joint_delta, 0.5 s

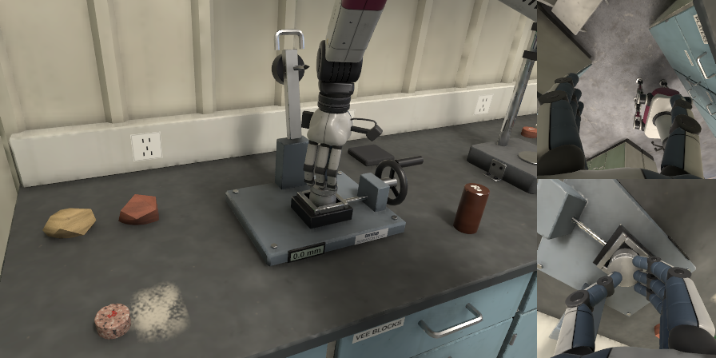R joints 121 -9 -40 103 -118 45 22, 480 -409 119, 1 0 -100, 0 100 0, 15, tips 0 -16 143, 23 17 145, 0 18 145, -23 18 145. L joints 126 49 42 91 113 70 -62, 545 371 202, 0 0 -100, 0 -100 0, 126, tips 0 76 145, 23 -74 147, 0 -74 147, -23 -74 147. Torso joints 254. Camera 323 326 503, 31 -83 -47, -93 -37 3

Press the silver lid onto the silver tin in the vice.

R535476474514476539516531t500480502i500517501m500517501r500517501 L503502500501500502500500
